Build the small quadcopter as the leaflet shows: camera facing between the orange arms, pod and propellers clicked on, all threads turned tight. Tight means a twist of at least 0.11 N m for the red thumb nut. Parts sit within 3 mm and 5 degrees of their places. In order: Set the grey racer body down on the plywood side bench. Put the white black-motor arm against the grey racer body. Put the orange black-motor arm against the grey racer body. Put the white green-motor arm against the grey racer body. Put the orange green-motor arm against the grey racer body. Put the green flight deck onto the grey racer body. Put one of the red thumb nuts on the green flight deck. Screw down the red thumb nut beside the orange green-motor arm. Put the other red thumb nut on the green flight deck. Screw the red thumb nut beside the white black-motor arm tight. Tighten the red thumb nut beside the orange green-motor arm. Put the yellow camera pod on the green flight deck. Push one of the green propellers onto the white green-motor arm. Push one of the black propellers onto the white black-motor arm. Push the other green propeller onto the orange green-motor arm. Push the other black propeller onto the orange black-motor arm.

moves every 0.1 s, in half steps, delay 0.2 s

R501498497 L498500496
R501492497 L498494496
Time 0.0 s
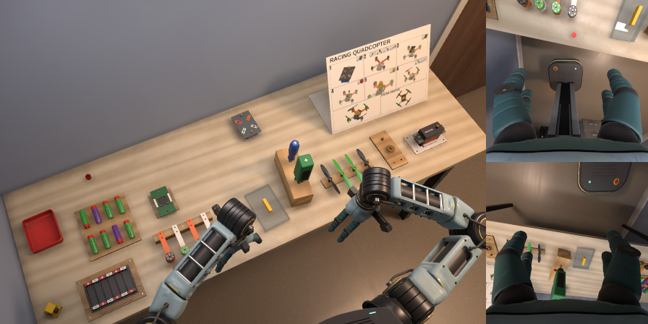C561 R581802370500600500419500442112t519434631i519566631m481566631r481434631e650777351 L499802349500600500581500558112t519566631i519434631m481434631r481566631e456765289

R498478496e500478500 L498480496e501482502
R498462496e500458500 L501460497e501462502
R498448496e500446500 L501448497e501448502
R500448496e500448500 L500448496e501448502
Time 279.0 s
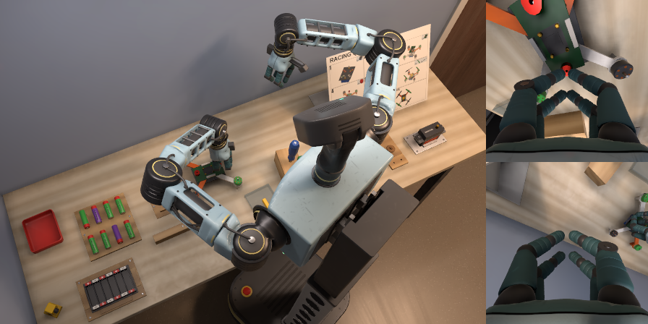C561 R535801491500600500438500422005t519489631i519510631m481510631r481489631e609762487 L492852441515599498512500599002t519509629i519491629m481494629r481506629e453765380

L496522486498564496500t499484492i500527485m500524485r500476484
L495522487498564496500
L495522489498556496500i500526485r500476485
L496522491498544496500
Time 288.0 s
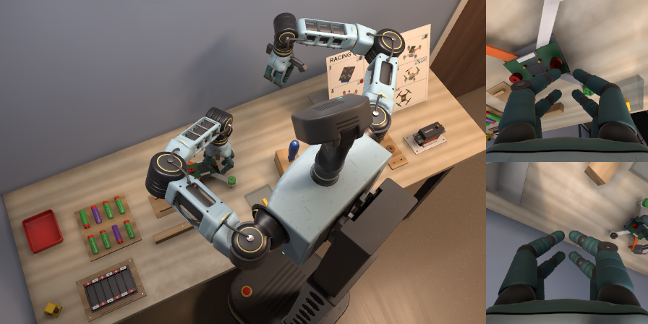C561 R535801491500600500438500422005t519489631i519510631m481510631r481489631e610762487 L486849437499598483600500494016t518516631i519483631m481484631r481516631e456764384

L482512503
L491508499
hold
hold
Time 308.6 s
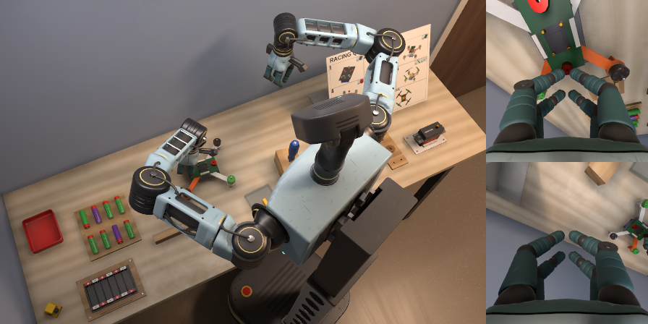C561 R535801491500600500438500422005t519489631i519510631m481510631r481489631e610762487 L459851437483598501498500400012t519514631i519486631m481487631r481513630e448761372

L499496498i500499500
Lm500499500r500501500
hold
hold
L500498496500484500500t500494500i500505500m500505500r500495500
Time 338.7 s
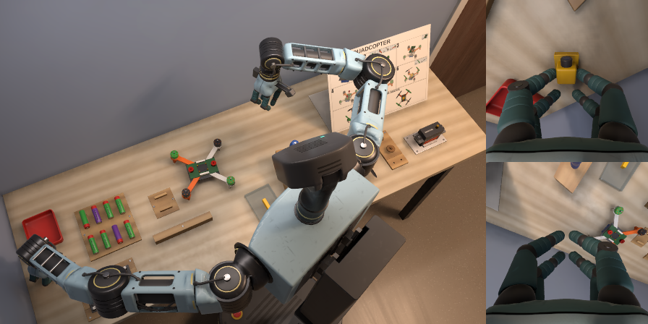C561 R524801468500600500438500422005t519489631i519510631m481510631r481489631e599763465 L357861353483598505473500404024t518519632i519479632m481483631r481515631e429776315

Lm500501500r500495500
Lm500498500r500495500
Lr500495500
Lt500498499i500502499m500501500r500499500
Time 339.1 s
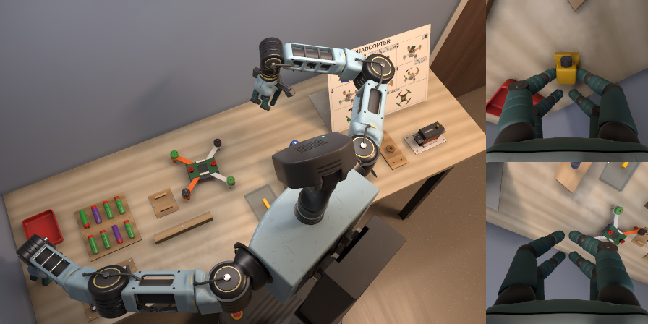C561 R524801468500600500438500422005t519489631i519510631m481510631r481489631e599763465 L357861353483598505473500404024t518519632i519479632m481486631r481509631e429776315

Lt500492497i500512496m500511496r500491495
Lt500485494i500522491m500520491r500483490
Lt500482493i500528488m500524488r500478486
Lr500482488
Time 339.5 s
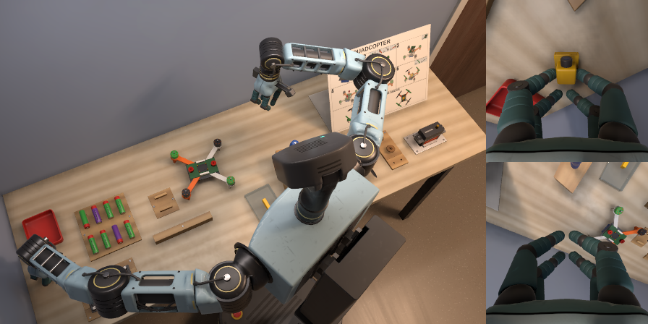C561 R524801468500600500438500422005t519489631i519510631m481510631r481489631e599763465 L357861353483598505473500404021t518518631i519480631m481491629r481503629e429777315

Lr500482489
Li500526488
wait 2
L502478499
L502454499
L504426498
L504410498
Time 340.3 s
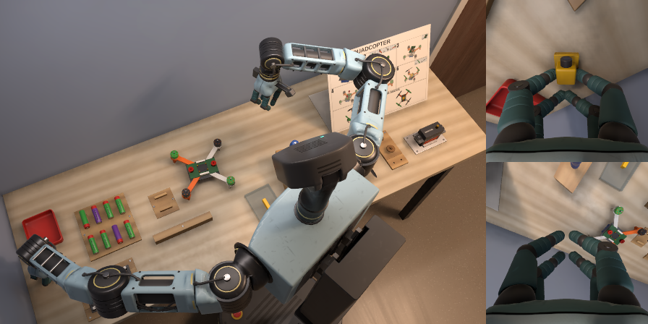C561 R524801468500600500438500422005t519489631i519510631m481510631r481489631e599763465 L357858353483598505473500404020t518517630i519481631m481492629r481502628e428775314

L504408498
L504420498
L504446498
hold
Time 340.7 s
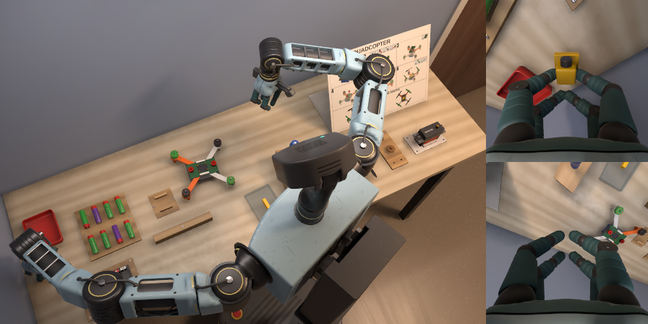C561 R524801468500600500438500422005t519489631i519510631m481510631r481489631e599763465 L357845352483598505473500404020t518517630i519481631m481492629r481502628e428768309

hold
hold
L502498499
hold
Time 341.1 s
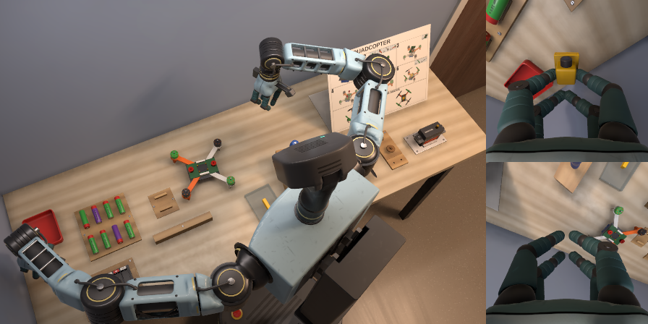C561 R524801468500600500438500422005t519489631i519510631m481510631r481489631e599763465 L357841352483598505473500404020t518517630i519481631m481492629r481502628e428766308

B499497498
B497489492
B494477484
B491465475
B488455468
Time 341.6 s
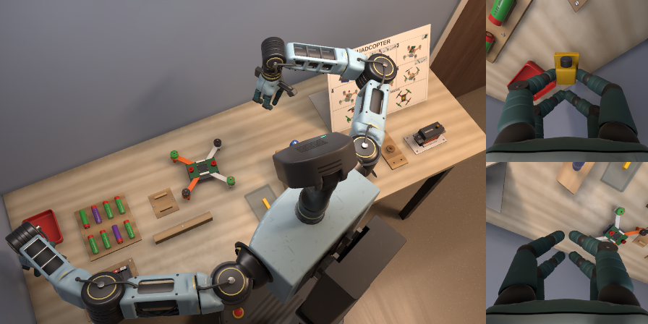C561 R529801470501600501436501423005t519489631i519510631m481510631r481489631e606763466 L360842358484599506471501404020t518517630i519481631m481492629r481502628e431766312

B485446461
B483440457
B482436454
B482435453
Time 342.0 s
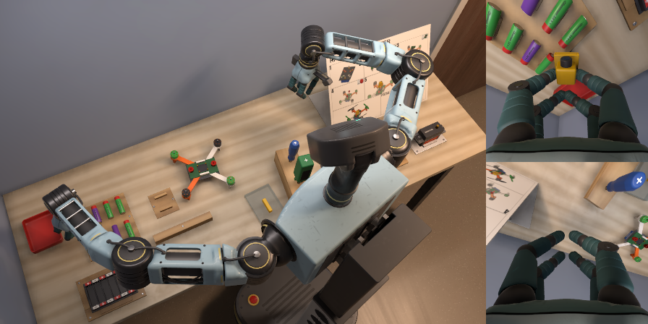C561 R569801485500600500427500432005t519489631i519510631m481510631r481489631e638763470 L387841394484598507459500409020t518517630i519481631m481492629r481502628e448766336

B482436453
B483440456
B484445461
B487453466
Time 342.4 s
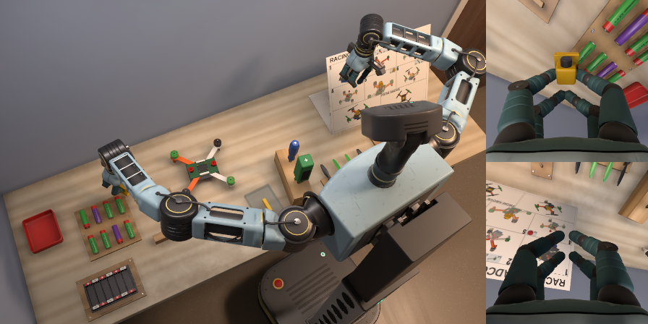C561 R606802494500600500420500441005t519489631i519510631m481510631r481489631e677763470 L416840425485598509449500414020t518517630i519481631m481492629r481502628e472766363

B490463473
L496502495502500499500 B493474481
B496486491
L494504496
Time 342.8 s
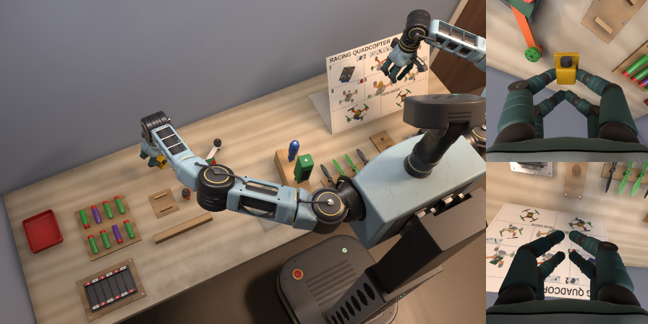C561 R634802497499600500415500447005t519489631i519510631m481510631r481489631e702763468 L438840444485598510442500419020t518517630i519481631m481492629r481502628e488766378

hold
hold
hold
hold
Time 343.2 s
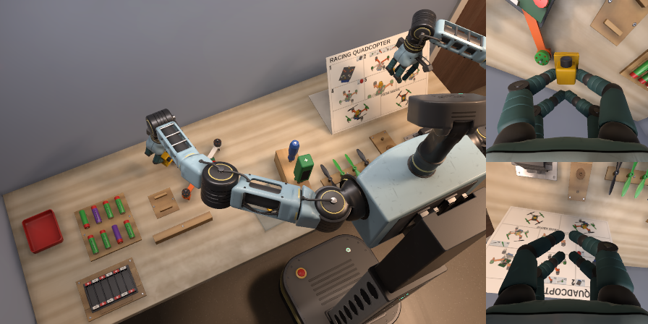C561 R634801496500600500415500448005t519489631i519510631m481510631r481489631e703763468 L438841444486598511442501419020t518517630i519481631m481492629r481502628e489766378

hold
hold
hold
L504498498
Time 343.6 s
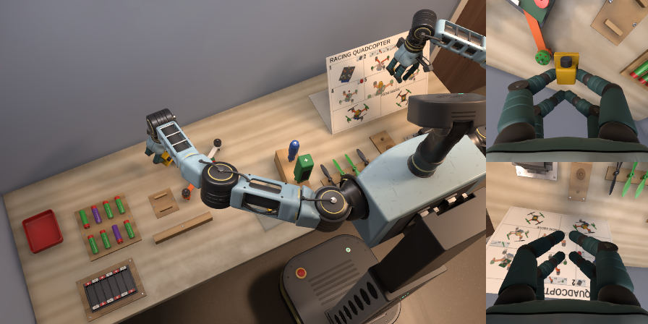C561 R635801497500600500415500448005t519489631i519510631m481510631r481489631e704763467 L438841444486598511442500419020t518517630i519481631m481492629r481502628e489766378

L524494496500504500500
L550490494500512500500
L575488492501532502500
L589488490503552501500
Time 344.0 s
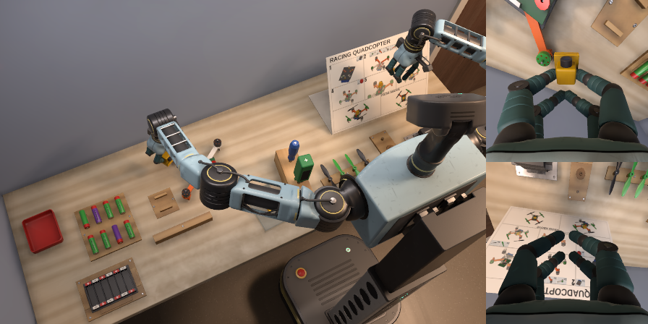C561 R634801497500600500415500448005t519489631i519510631m481510631r481489631e703763467 L441840444486598511440500420020t518517630i519481631m481492629r481502628e489765375

L589488490502574499500
L583490491502588499500
L573494493502598499500
L565496494504604498500
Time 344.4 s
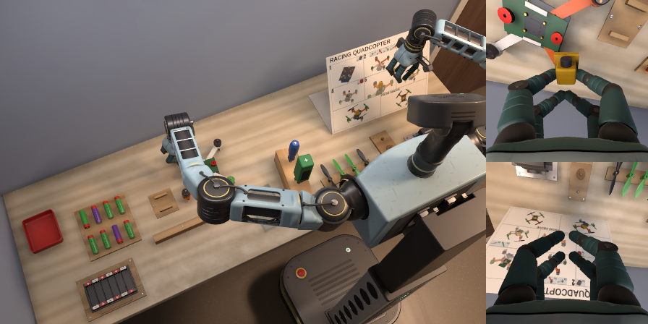C561 R634801496500600500415500448005t519489631i519510631m481510631r481489631e703763467 L457838443491598517412500453020t518517630i519481631m481492629r481502628e487764365

L556498494504608498500
L551500493504610498500
L546502496502610499500e502502506
L542502495501612497500e502500514
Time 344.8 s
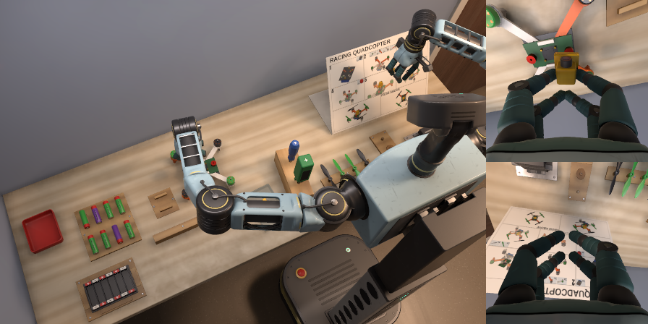C561 R634801497500600500415500448005t519489631i519510631m481510631r481489631e703763468 L465838442502598521400501505020t518517630i519481631m481492629r481502628e487765360

L538504497501612497500e499502524
L534508498503612497500e500506530
L532510497503610497500e500506537
L527514497501602497500e503508542
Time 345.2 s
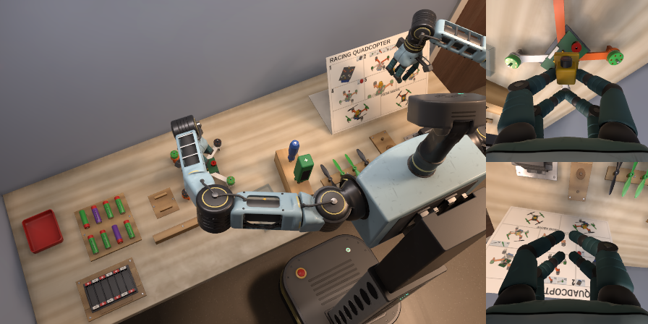C561 R634801497500600500415500448005t519489631i519510631m481510631r481489631e703763467 L472839442515598516423502564020t518517630i519481631m481492629r481502628e487765363

L523522497501582497500e502510540
L515526500501558497500e503510533
L508520499502534499500
L504510498500516500500
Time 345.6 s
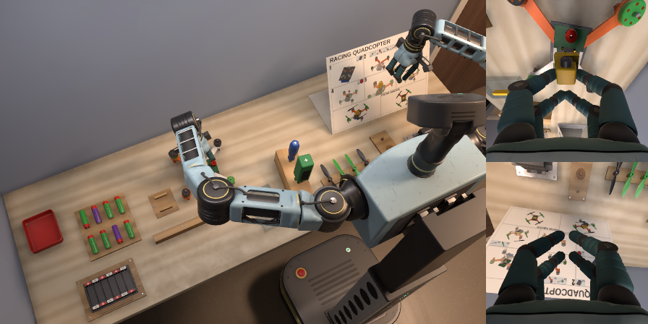C561 R634801497500600500415500448005t519489631i519510631m481510631r481489631e703763467 L476843442523597506464502593020t518517630i519481631m481492629r481502628e488767369

hold
hold
hold
L504514498500498500500
L506528499
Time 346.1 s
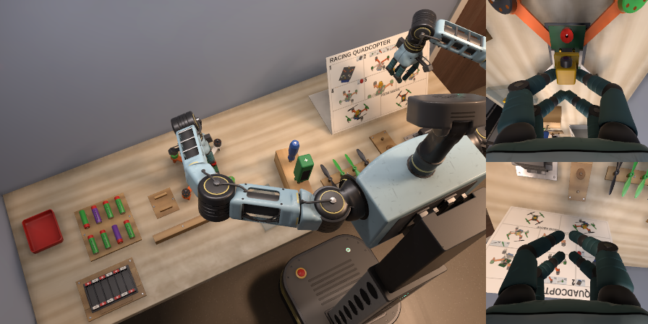C561 R634801496500600500415500448005t519489631i519510631m481510631r481489631e703763467 L476844442524597505471503596020t518517630i519481631m481492629r481502628e488767370

L506528499
L504516498501498502500
hold
hold
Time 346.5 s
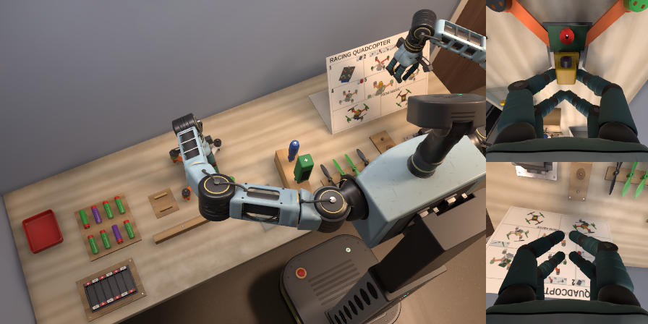C561 R634801497500600500415500448005t519489631i519510631m481510631r481489631e703763468 L477848442524597504470503596020t518517630i519481631m481492629r481502628e488768371

Lt500485494i500527487
hold
hold
L500500500
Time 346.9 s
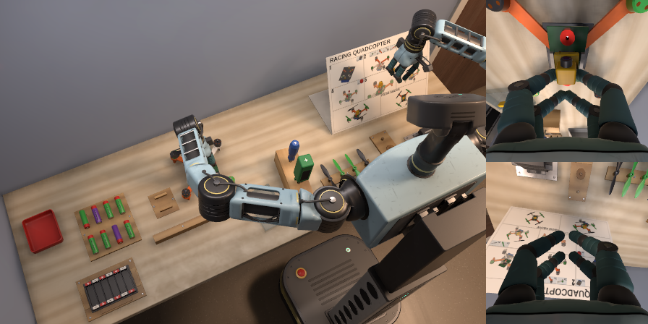C561 R634801497500600500415500448005t519489631i519510631m481510631r481489631e703763468 L477848442523597505470502595020t518517630i519481631m481492629r481502628e488768370

L500502500
L499506498
L501508497
L501510497
L502508499
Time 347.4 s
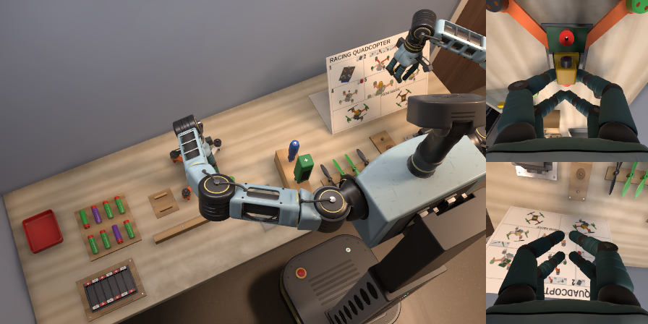C561 R634801497500600500415500448005t519489631i519510631m481510631r481489631e703763468 L477849442523597505470502595020t518517630i519481631m481492629r481502628e488769371

hold
hold
hold
L504508498t500481492i500531483m500523486r500478485
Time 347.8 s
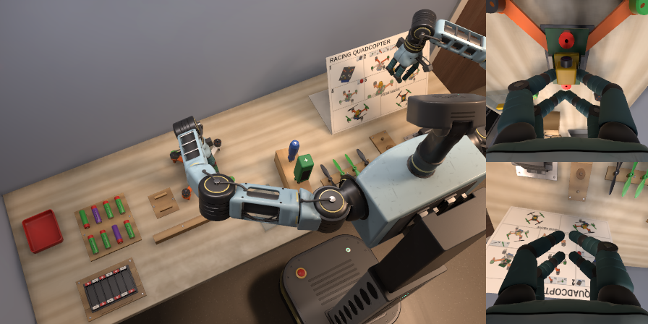C561 R634801497500600500415500448005t519489631i519510631m481510631r481489631e703763468 L477850442523597505470502595020t518517630i519481631m481492629r481502628e488769371

L504514498t500473486i500542472m500533476r500468474
L504522498t500472485i500543470m500534474r500467472
L504526498m500534474
L504532498
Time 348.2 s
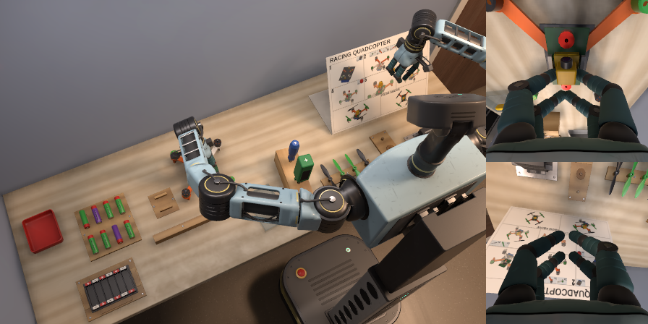C561 R635801496500600500415500448005t519489631i519510631m481510631r481489631e703763468 L477851442523597505470502595019t518517630i519481630m481492628r481502628e488770372

L501534497t500472484i500542472
L501532497
L501530497
L500520496
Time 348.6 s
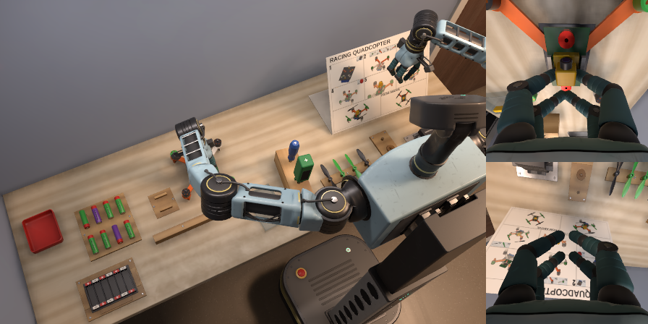C561 R635801496500600500415500448005t519489631i519510631m481510631r481489631e703763468 L477852442521598505470501595019t518516629i519481630m481492628r481502628e488770373

L498508494
L498498494
L498492494
L498486494
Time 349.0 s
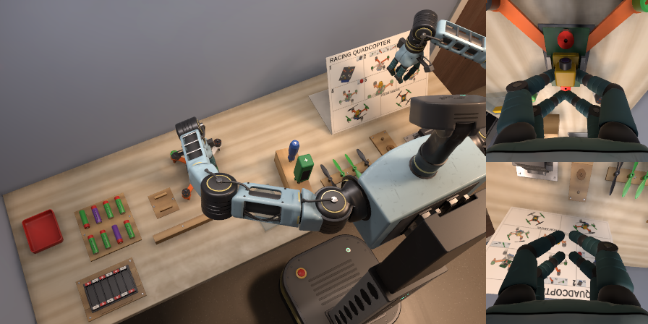C561 R635802497500600500415500448005t519489631i519510631m481510631r481489631e703764468 L477852442521598505470502595019t518515628i519480630m481492628r481502628e488770372

L498484496
L501484497
hold
hold
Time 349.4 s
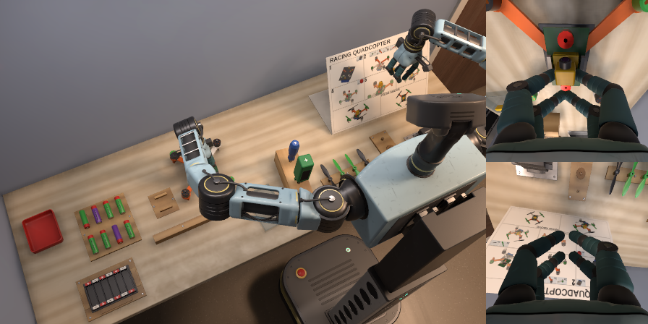C561 R634801497500600500415500448005t519489631i519510631m481510631r481489631e703763468 L477851442523597505470502595019t518515629i519480630m481492628r481502628e488770371

hold
hold
hold
hold
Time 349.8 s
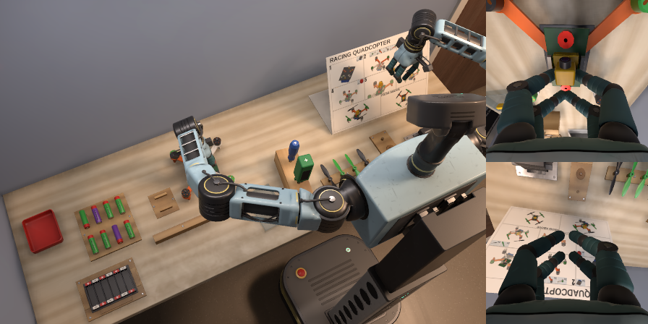C561 R634801497500600500415500448005t519489631i519510631m481510631r481489631e703763467 L477850442523597505470502595019t518515629i519480630m481492628r481502628e488769371

L501500497
L501504497
hold
L504502498
hold
